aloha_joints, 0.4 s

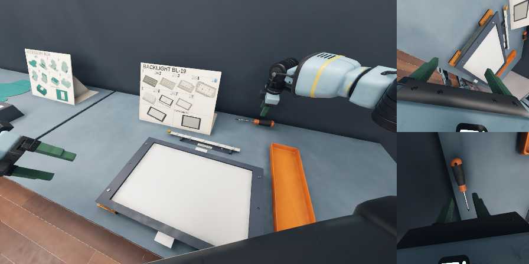R joints 127 43 -115 61 -82 71 -46, 658 -425 109, 20 -9 -98, -87 43 -22, 44. L joints 83 77 -51 108 115 -80 32, 442 337 163, 7 -57 -82, 3 -82 57, 110. Torso joints 428. Base. Head -10 45. Camera 182 -14 491, 70 -13 -70, -18 -98 0
[1.453, 1.351, -0.882, 1.893, 2.005, -1.399, 0.551, 1.00, 2.213, 0.747, -2.011, 1.073, -1.436, 1.235, -0.807, 0.40, 0.428, 0.000, 0.000, 0.000, -0.178, 0.780]

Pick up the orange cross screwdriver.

[1.726, 1.187, -1.146, 1.820, 2.127, -1.295, 0.594, 1.00, 2.212, 0.746, -2.011, 1.072, -1.436, 1.234, -0.808, 0.40, 0.429, 0.000, 0.000, 0.000, -0.178, 0.780]
